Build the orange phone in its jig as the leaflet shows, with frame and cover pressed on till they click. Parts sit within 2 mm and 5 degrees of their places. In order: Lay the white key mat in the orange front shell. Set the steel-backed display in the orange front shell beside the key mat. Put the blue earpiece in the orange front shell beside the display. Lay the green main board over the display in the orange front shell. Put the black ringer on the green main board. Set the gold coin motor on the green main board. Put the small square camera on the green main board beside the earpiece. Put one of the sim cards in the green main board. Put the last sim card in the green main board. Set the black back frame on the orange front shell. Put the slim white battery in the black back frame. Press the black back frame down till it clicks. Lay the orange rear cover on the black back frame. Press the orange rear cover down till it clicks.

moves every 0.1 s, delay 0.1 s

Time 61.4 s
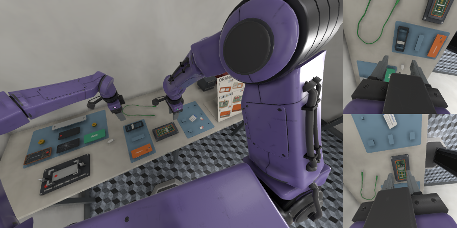C554 R505634342498600507553506415036e531515291 L430631342501600500542500409062e392551271 E483554

R546527498518462500500
R548528498520461498500
R548529498521461496503
R547528498522462493500
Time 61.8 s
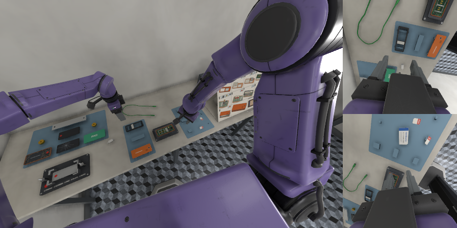C554 R522645342491595529586522455036e537515296 L429630342500600500542500409062e392551271 E483554

R547528497522463491500e470526519
R547527497523464489500e467538526
R546526497523465487500e480547536
R544524498523469486500e489553539
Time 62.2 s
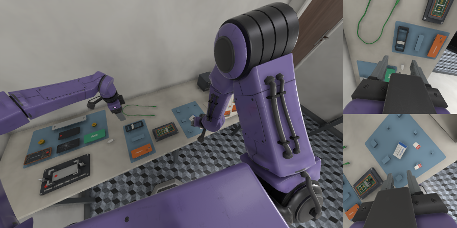C554 R539655341483586549599516506039e529527306 L430630342501600500542500409062e392551271 E483554

R539520499520475487500e496551536 L501499500
R525513500513485491500e499535523
R511505500e501516510
R502501500502499498500e500504502
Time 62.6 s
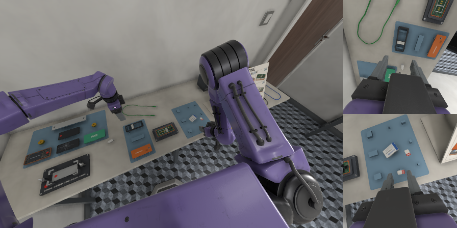C554 R549661340480578560595501531039e528541315 L429630342500600500542500409062e391551271 E483554

hold
hold
R499504505497501499497
R498509509494501498496
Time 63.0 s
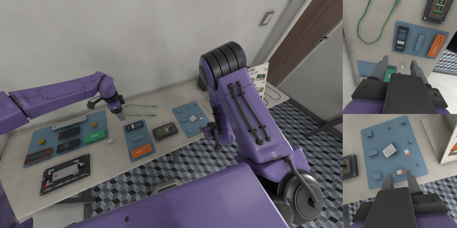C554 R550662340481578559595500530036e529541315 L429630342500600500542500409062e392551271 E483554

R496514512493501498500
R496516512495501499497
R496514509
R498509506
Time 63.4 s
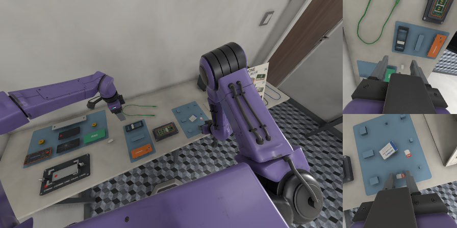C554 R548667345483582554596500529032e529543316 L429630342500600500541500409062e392551271 E483554

R499505503
hold
hold
R500500500500500500497
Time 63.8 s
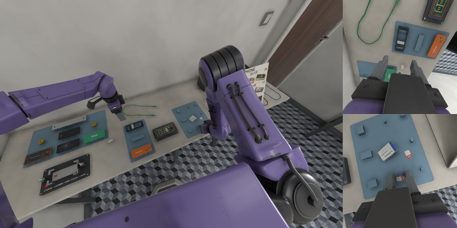C554 R548668346483582554596500529031e529544317 L429630342500600500542500409062e392551271 E483554

hold
R500500500500500500497
hold
R500500500500500500497
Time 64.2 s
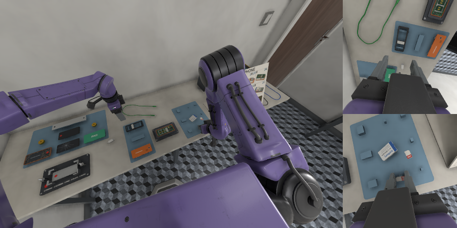C554 R548668346483582554596500529026e529544317 L429630342500600500542500409062e392551271 E483554

hold
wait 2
R501495492486499496500
R503490483473500493496
R503486480468502491509e547451484
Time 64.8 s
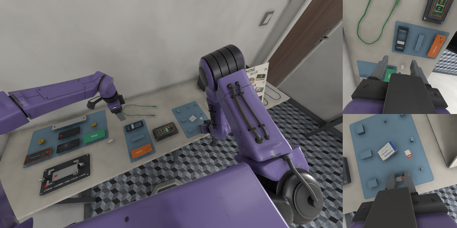C554 R548667344485588546595501530025e533536314 L429630342500600500542500409062e392551271 E483554

R501486481469504491500e572462490
R498486484472506491500e595480494
R490486490477511493500e583496498
R471490495485521497500e529503502
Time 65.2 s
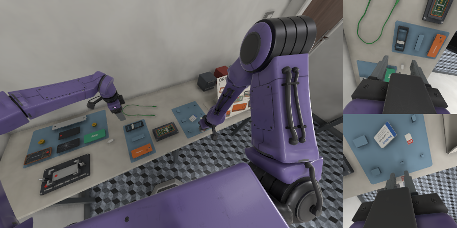C554 R547662337499600507598500521025e561527312 L429630342500600500542500409062e392551271 E483554

R452495498493531500500e476503504
R440499499498537500500e450502503
R437500499500539500500
R439499500500539500500
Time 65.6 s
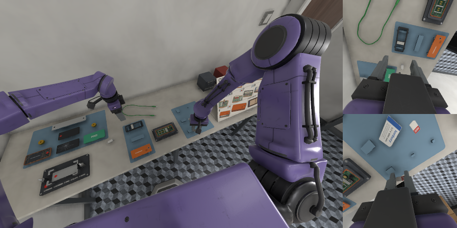C554 R530661336501600500599499483025e548528312 L429631342500600500542500409062e392551271 E483554

R441500500500539501500
R442500501500538501500
R441500501500538501500
R440500501501538501500
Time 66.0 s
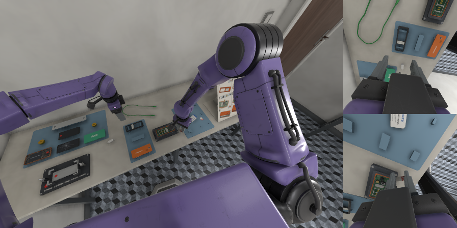C554 R507661336501600500578499437025e529530309 L429630342500600500541500409062e391551271 E483554

R445502500500536501500
R457506500500528501500e471515492
R472508500500518501500e483514498
R487507500500509500500e493509501
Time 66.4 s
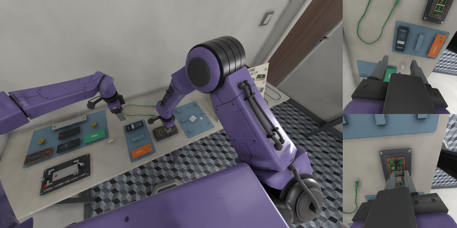C554 R489662336500600500545500411025e518536305 L430631342501600500542500409062e392551271 E483554

hold
R500500501
hold
hold
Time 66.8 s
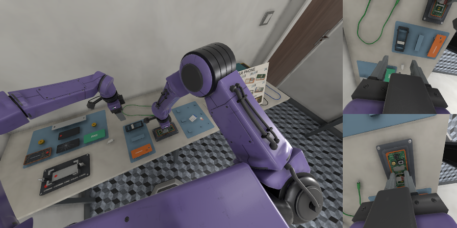C554 R486663336500600500541499409025e517536305 L429630342500600500541500409062e392551271 E483554

hold
hold
R501500500
R501500500
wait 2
R501502500
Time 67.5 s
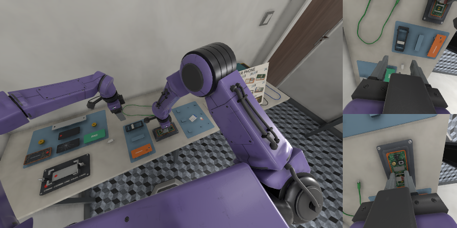C554 R487663337500600500541500409025e517536305 L429630342500600500542500409062e392551271 E483554

R501505500
R500505500e502504505
R500504500501500501500e504503505
R500502500e503501503
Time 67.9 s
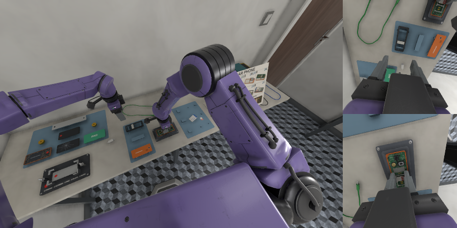C554 R487665337500600500541500409025e517538307 L429630342500600500542500409062e392551271 E483554

Re501501501
hold
hold
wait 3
R499500500
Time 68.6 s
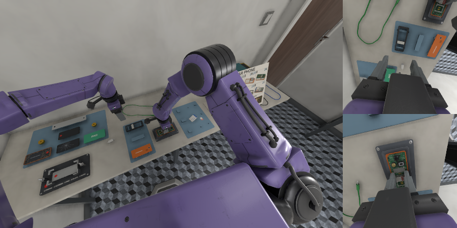C554 R487665337500600500541501409025e518538307 L429630342500600500542500409062e392551271 E483554

hold
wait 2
R501499499
R501498499
R500499499
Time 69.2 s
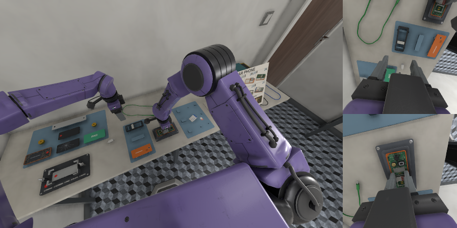C554 R487665336500600500541501409025e518537307 L429630342500600500542500409062e392551271 E483554

R500501500
hold
R500501500
hold
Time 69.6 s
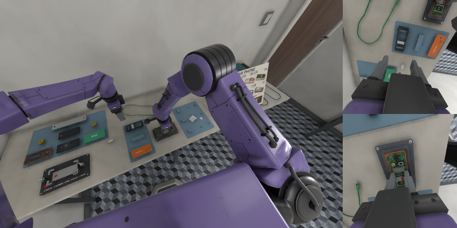C554 R487665336500600500541501409025e518538307 L429630342500600500542500409062e392551271 E483554

hold
R500500500500499499510
R500500500500499499503
R500497500
R500493499
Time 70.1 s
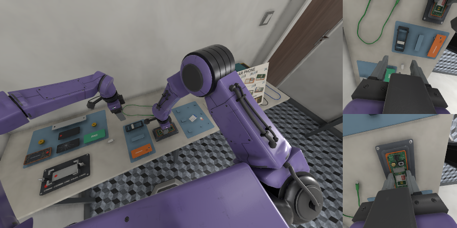C554 R487665336500600500541500409028e517538306 L429630342500600500542500409062e392551271 E483554

R500490500500500500513
R500489500
R500491500
hold
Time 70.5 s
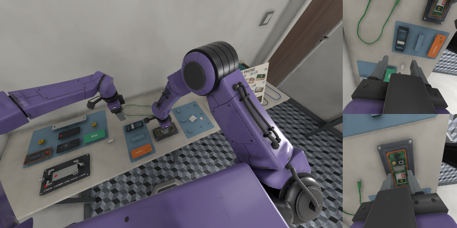C554 R487662336500600501541500409041e518535305 L429630342500600500542500409062e392551271 E483554

R500498500
hold
hold
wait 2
R516500506500489500500
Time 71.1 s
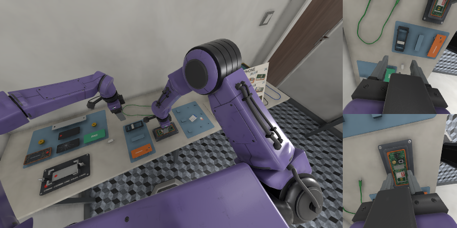C554 R487661336500600501542500409041e518535305 L429630342500600500542500409062e392551271 E483554

R532501512500477500500
R546502518499467500500
R551502520499463500497e549500524
R553502521500461500500
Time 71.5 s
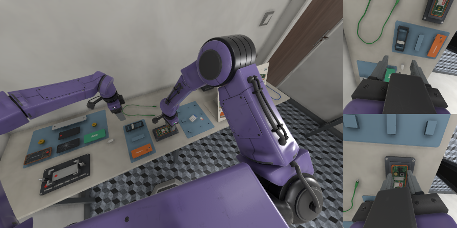C554 R501661342500600500572500430038e531534312 L429630342501600500542500409062e392551271 E483554

R553502520500461500500
R552502520500460500500
R552502520500460500500
R552502521500461500500
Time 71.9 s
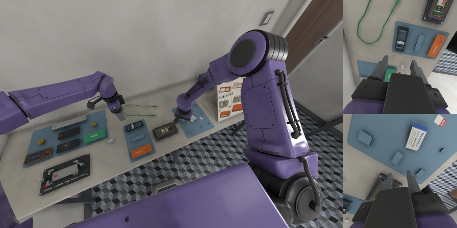C554 R521662350499600500597500475038e552536318 L429630342501600500542500409062e392551271 E483554

R553502521500461500497e558513504
R552502521501461500500e558516500
R552502521501461499500e556518497
R547502519501464499500
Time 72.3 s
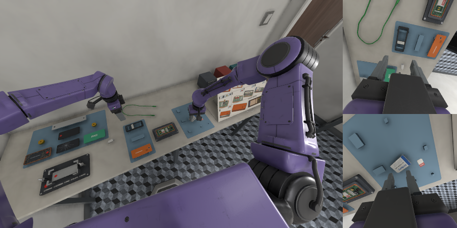C554 R541663358499600500597501526035e574541319 L429630342500600500541500409062e392551271 E483554

R540501516500470499500
R525501509500481500500
R511501504
hold
